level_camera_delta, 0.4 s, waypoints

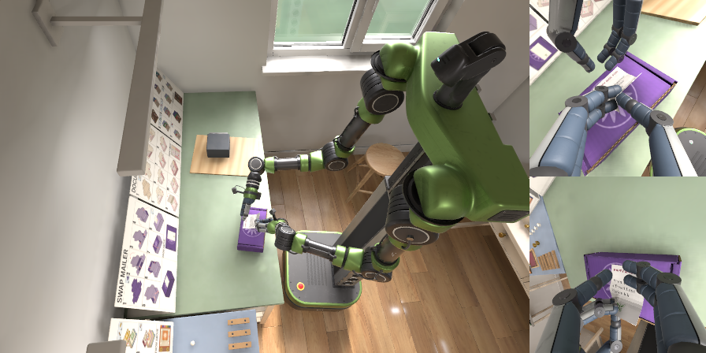R -11 1280 577, -21 84 -51, 2 52 85, 14, tips 0 -16 145, 12 15 147, -12 15 147. L 58 1289 549, -65 64 41, 72 34 60, 0, tips 0 5 144, 12 -3 146, -12 -6 145. Base. Camera 1387, 5 85 52, 100 -6 0

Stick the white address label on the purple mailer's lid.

R500521484500501500499t500500500i500500500m500501500 L498505500500501497500t500493497i500506497m500505498 B500500500
